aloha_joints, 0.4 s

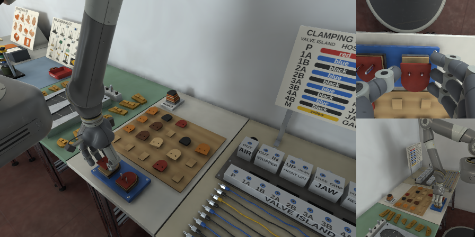R joints 15 60 12 142 30 -28 -101, 310 7 876, 1 2 -100, 20 98 2, 49, tips 0 -37 176, 30 32 178, 0 35 178, -30 34 178. Torso joints 981. Base. Camera -42 -445 1451, 72 35 -60, 44 -90 1
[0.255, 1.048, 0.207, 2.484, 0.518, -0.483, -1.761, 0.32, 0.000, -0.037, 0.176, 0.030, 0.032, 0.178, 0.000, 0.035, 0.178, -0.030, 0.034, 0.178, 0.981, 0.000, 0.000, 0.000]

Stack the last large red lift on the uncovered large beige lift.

[0.257, 1.131, 0.199, 2.435, 0.500, -0.522, -1.741, 0.23, 0.000, -0.034, 0.175, 0.030, 0.033, 0.178, 0.000, 0.032, 0.178, -0.030, 0.032, 0.178, 0.981, 0.000, 0.000, 0.000]
